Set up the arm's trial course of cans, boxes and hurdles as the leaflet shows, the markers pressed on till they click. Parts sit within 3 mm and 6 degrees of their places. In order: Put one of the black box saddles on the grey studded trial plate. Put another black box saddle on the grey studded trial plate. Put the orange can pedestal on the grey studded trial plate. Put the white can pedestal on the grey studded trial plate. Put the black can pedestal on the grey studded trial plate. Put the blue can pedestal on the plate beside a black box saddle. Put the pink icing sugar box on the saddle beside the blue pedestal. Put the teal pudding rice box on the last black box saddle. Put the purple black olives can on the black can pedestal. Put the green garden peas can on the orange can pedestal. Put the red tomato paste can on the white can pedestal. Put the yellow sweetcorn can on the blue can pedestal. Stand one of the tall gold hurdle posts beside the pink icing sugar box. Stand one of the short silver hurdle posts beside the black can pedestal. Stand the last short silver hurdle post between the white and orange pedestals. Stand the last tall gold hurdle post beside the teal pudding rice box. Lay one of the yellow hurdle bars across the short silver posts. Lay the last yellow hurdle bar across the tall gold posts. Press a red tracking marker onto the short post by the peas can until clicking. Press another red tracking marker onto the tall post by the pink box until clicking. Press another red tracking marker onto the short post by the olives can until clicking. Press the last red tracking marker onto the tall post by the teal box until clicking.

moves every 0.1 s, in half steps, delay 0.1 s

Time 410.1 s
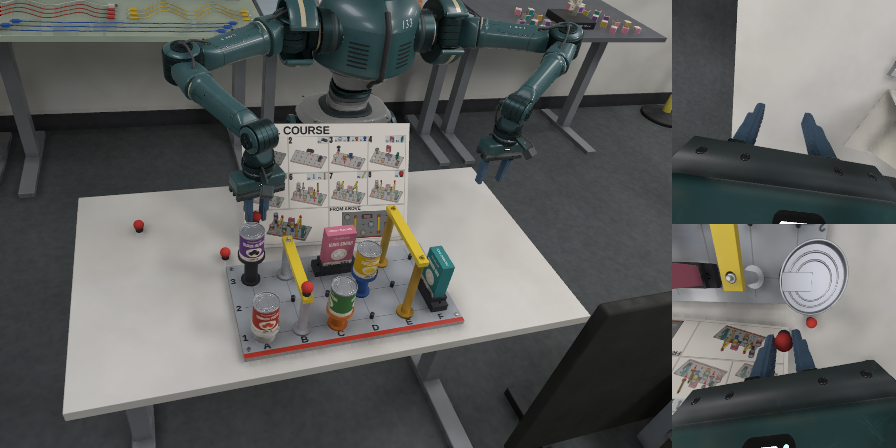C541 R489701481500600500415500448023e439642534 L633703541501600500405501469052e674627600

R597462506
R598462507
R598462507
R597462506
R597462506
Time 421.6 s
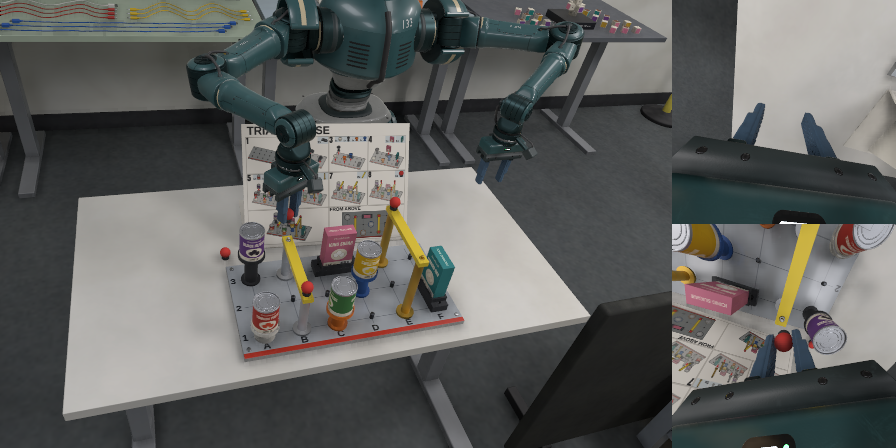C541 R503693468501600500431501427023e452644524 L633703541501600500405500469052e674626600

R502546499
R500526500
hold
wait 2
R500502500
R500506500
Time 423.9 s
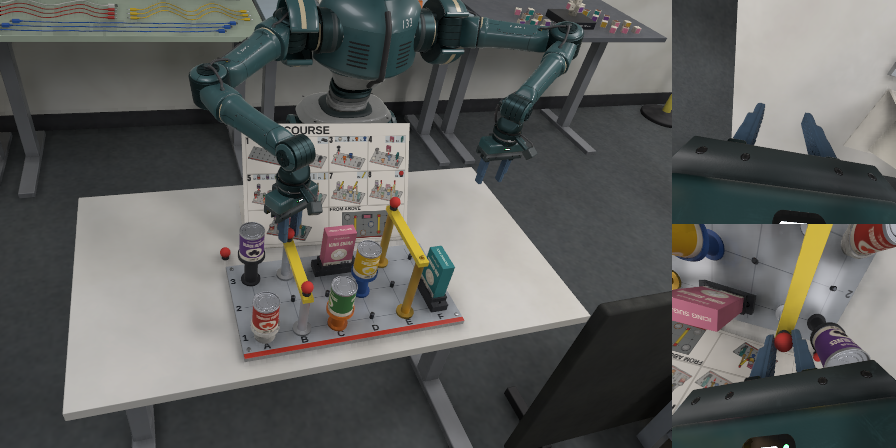C541 R503703468501600500431501427023e453648524 L633703542501600500405500469052e674626600

hold
R500502500502500499514
R500496500
R500476500500500500500
R500454500
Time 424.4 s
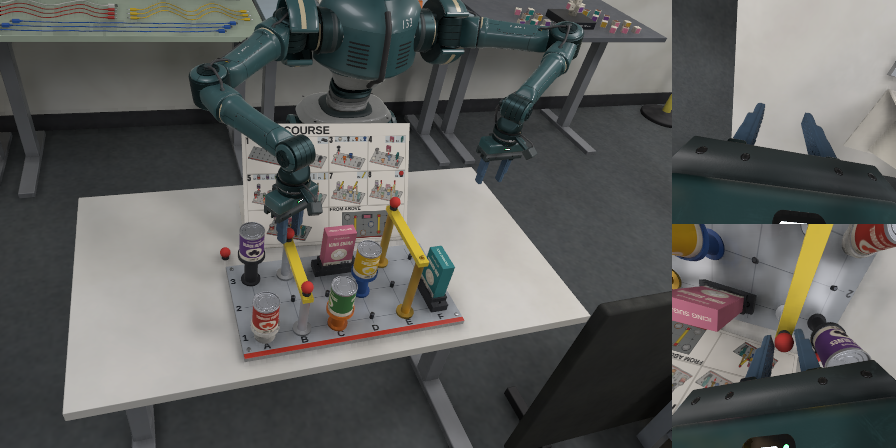C541 R503702468501600500431501427037e453647524 L633703541501600500405500469052e674626600

R496440502
R488436503497500497508
R470452510493500492500
R449474517488500487500
R427490523484500483500
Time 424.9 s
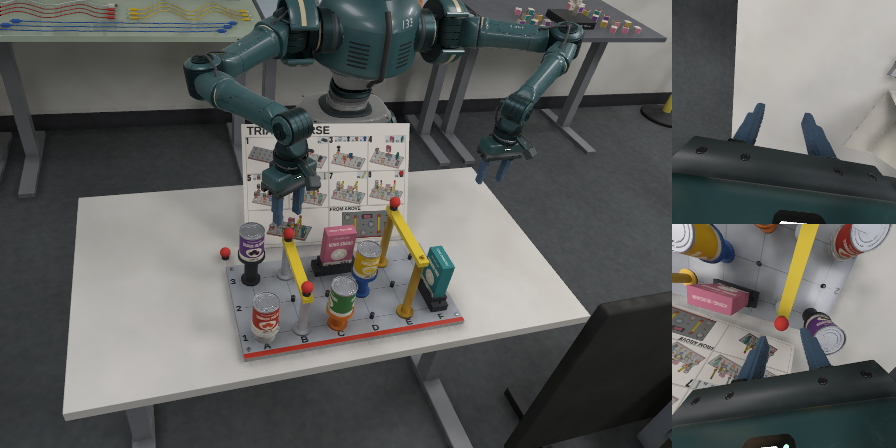C541 R499688470505600496431500427045e444643529 L633703541500600500405500469052e674626600

R416498528483500479500
R416506528483500479500
R426518526484500481500
R441542520488500486500
R456568514489500489500
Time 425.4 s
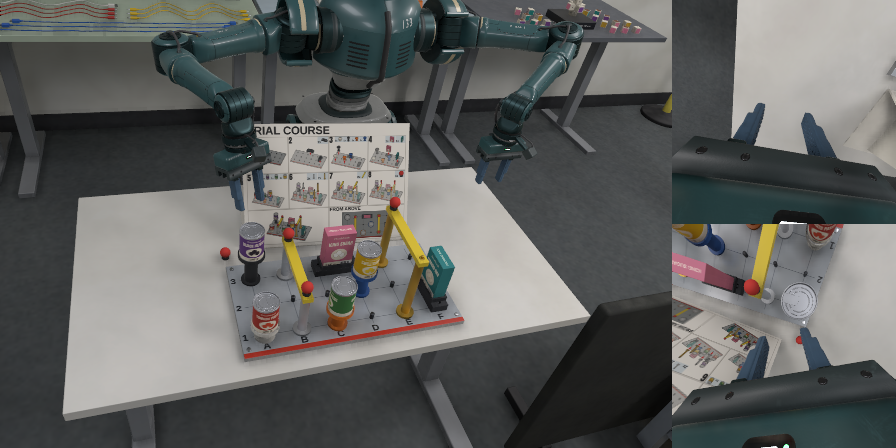C541 R478690476522595480431500427045e424641552 L633703541500600500405500469052e674626600

R463586511492500490500
R466594512493500492500
R470594510493500494500
R477588507496500495500
R487570505497500497500
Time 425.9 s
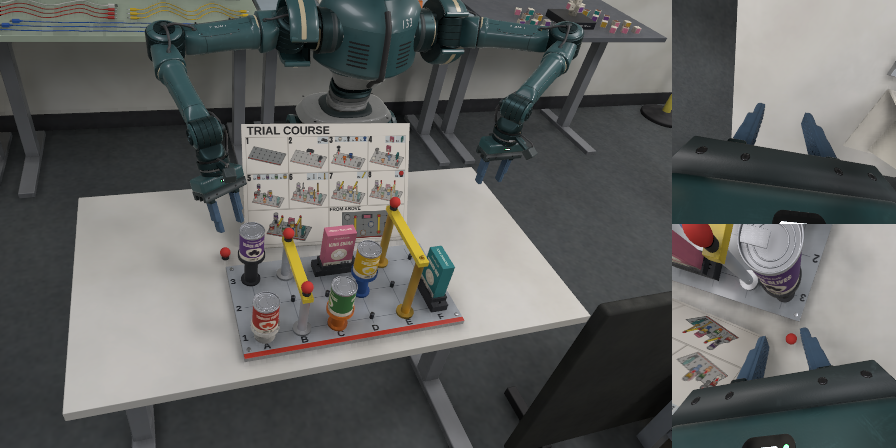C541 R469714479529592473431500427045e421642559 L633703541500600500405500469052e674626600

R494550502
R498526501
R500508500
hold
hold
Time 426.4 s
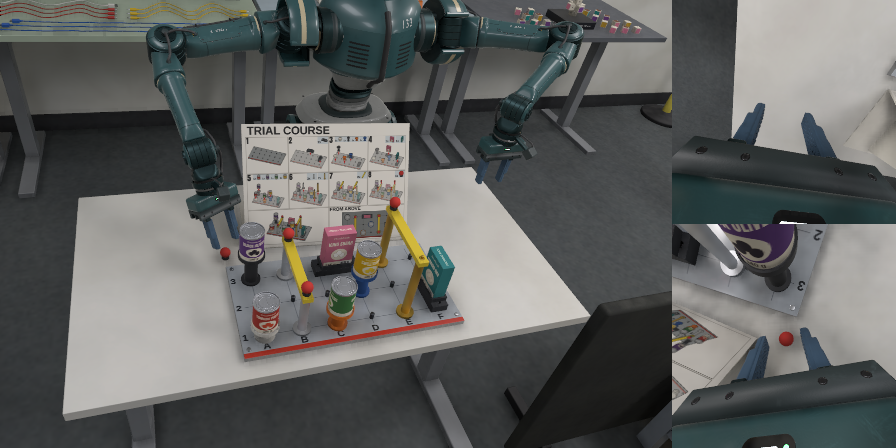C541 R468723480530591472431500427045e422643558 L633703541501600500405500469052e674626600

R500512500
R500524500
R500536500
R498540501
R501536502
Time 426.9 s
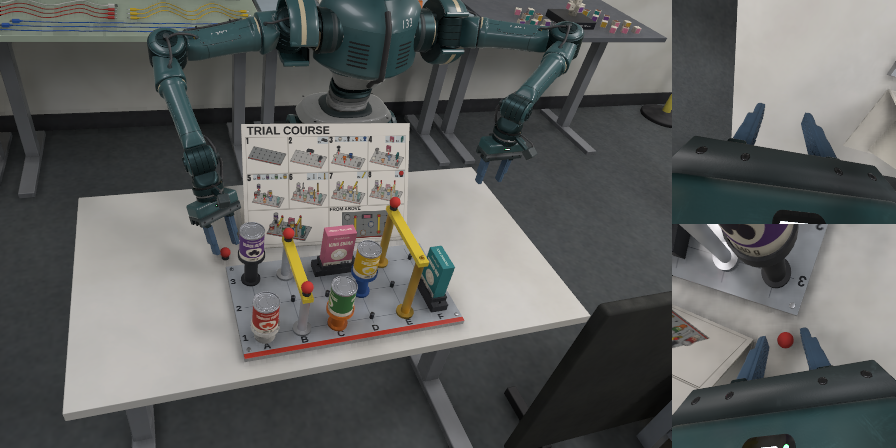C541 R468730480530591472431500427045e423646556 L633703541501600500405500469052e674626600

R500526500500500500460
R499516498500500500460
R500508500500500500460
hold
hold
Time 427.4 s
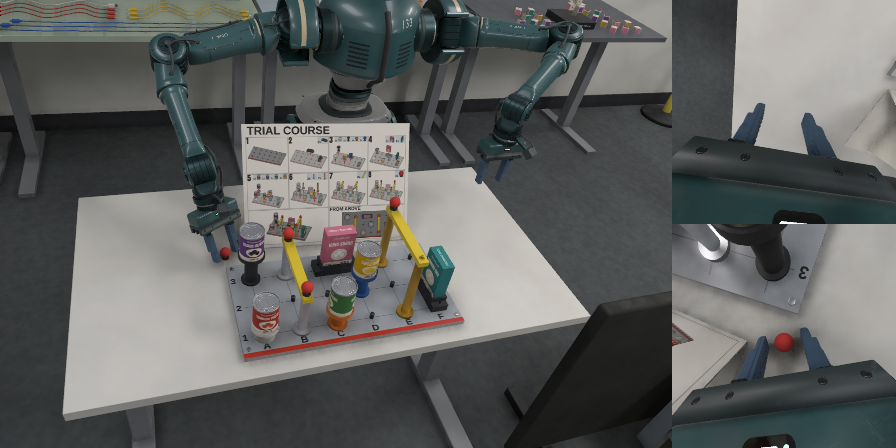C541 R468734480530591472431500427045e423647555 L633703541501600500405500469052e674626600

hold
R500500500500500500463
hold
hold
hold
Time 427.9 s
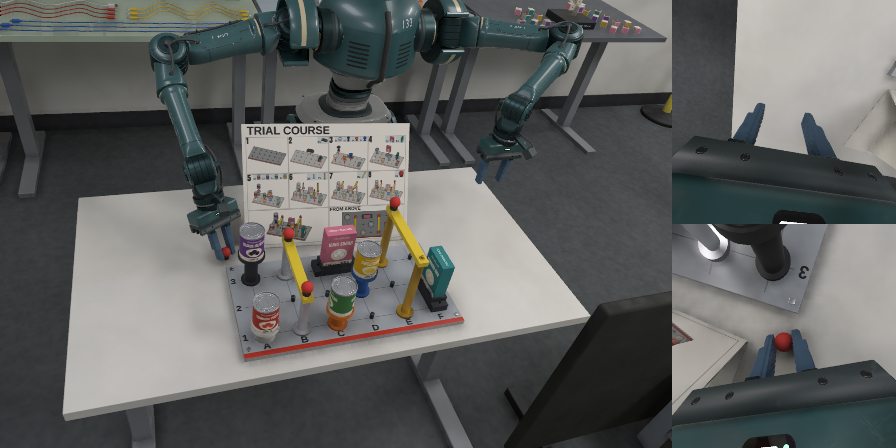C541 R468734480530591472431500427022e423647555 L633703541501600500405500469052e674626600

R500480500
R500456500
R500430500
R502412499
R510402498
